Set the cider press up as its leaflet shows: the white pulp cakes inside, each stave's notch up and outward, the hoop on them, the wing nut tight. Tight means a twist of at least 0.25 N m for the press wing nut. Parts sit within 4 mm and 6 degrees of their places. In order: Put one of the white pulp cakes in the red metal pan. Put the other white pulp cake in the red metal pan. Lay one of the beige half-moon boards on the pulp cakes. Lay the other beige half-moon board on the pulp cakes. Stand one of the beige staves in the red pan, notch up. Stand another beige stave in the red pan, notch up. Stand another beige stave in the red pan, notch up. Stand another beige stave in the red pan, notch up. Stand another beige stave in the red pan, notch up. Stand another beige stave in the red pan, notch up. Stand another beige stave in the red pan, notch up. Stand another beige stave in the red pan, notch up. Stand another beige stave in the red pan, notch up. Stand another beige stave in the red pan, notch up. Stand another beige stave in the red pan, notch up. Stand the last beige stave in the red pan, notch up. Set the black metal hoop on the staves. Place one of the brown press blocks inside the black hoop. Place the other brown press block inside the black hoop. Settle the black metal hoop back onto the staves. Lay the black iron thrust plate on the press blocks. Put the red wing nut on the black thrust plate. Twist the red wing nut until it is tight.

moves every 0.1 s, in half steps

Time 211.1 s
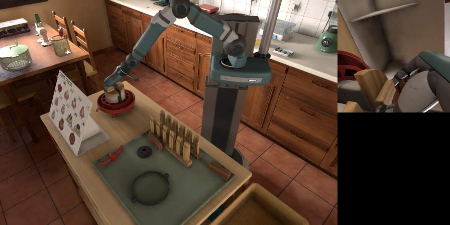C539 R413680531464582544422499437027t516517624i516573626m507545563e514572531

R500506500
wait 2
Rt501504499i500496499
Rt501500500i501500500
Rt500498500i500502500
Rt500496500i500504500
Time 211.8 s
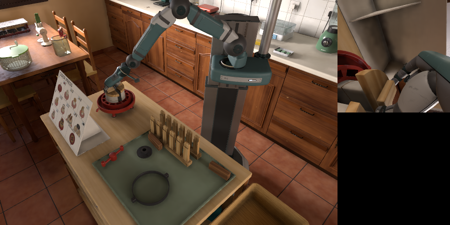C539 R413681531464582544422499437029t515516624i516575626m507545563e514572531

hold
hold
R500500500t501500500i500502500m500500501
Rt500501500m500499505
R502490496m500500506
R505474494m500500506
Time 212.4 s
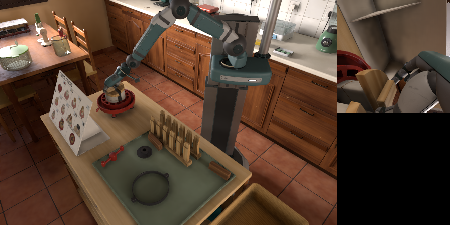C539 R413681531463582544422499437033t515514624i516579626m507544567e514572531

R509464491m500500506
R509460491500498500500m500499505
R506470492
R502484496
hold
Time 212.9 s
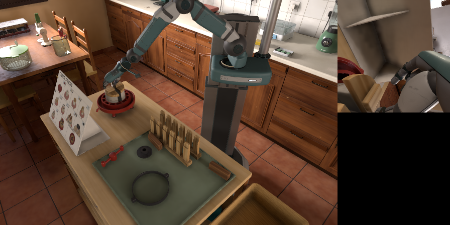C539 R415673529463582543423498437032t515514624i516579626m507543574e518566530

hold
hold
R512522490505494503500t500512500i500488500
R519542481509488505500
R515540485507492504500t500511500i500487500
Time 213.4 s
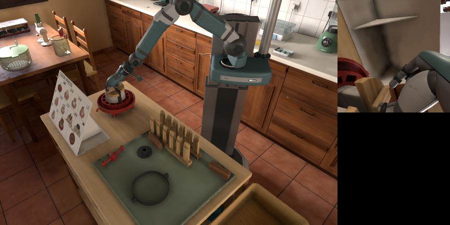C539 R417678526459580544426500433017t515524624i516569626m507543574e517568529

R505528496t500510500
R497514505t500508500i500494500
R491504509t500501499i500495499
R490500511500502500500t500504499i501491498m500500498
R489498512t500506498i501490497m500500497
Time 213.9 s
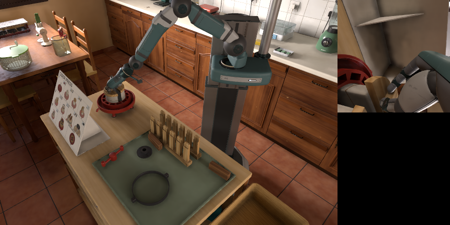C539 R416681528459579545426500433004t516532624i516557625m507543573e515571529

R488498514500502500500i501493498m500500497
R489500512m500500497
R493500510500502500500m500500497
R496500507t500499501i500502501m500500497
R499496502t500498501i499503501m500500497
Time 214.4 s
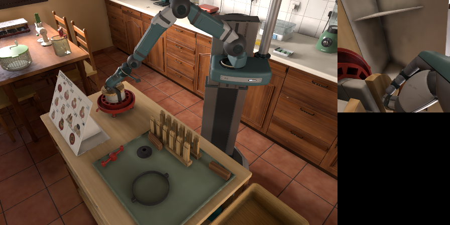C539 R414680531460579546425500434000t515536623i517553623m507543568e515572530

R501490498t500497502i499508503m500500503
R504474497i499507502
R504460497
R501458498m500500502
R500466500m500500502
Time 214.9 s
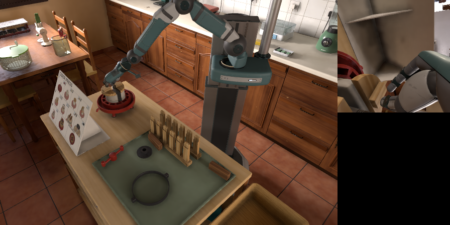C539 R414672530459579546425500434004t515533625i516561626m507543572e518567530

R500480500m499500502
Rm499500502
hold
Rm500500501
R497500501499502497500t499506500i500494500
R485502499488512489500
